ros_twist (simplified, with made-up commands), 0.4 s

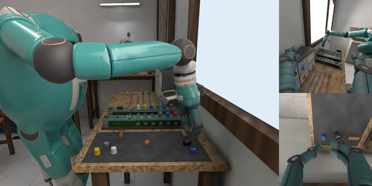R 579 -344 77, 20 3 -98, -11 99 0, 21, tips 0 -19 145, 12 19 146, -12 19 146. L 368 293 339, 29 -96 -7, -96 -29 4, 126, tips 0 75 145, 12 -74 147, -12 -74 147. Base. Camera 425 -809 314, -1 97 -25, 100 1 -2

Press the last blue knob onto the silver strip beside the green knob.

right_twist: {linear: {x: 0.007, y: -0.021, z: -0.072}, angular: {x: 0.00, y: -0.03, z: 0.04}}
right_gripper: {position: 0.021}
right_thumb: {thumb_x: 0.000, thumb_y: 0.000, thumb_z: 0.000}
right_index: {index_x: 0.000, index_y: 0.000, index_z: 0.000}
right_middle: {middle_x: 0.000, middle_y: 0.000, middle_z: 0.000}
left_twist: {linear: {x: 0.000, y: 0.000, z: 0.000}, angular: {x: 0.00, y: 0.00, z: 0.00}}
left_gripper: {position: 0.126}
left_thumb: {thumb_x: 0.000, thumb_y: 0.000, thumb_z: 0.000}
left_index: {index_x: 0.000, index_y: 0.000, index_z: 0.000}
left_middle: {middle_x: 0.000, middle_y: 0.000, middle_z: 0.000}
cmd_vel: {linear: {x: 0.000, y: 0.000}, angular: {z: 0.000}}
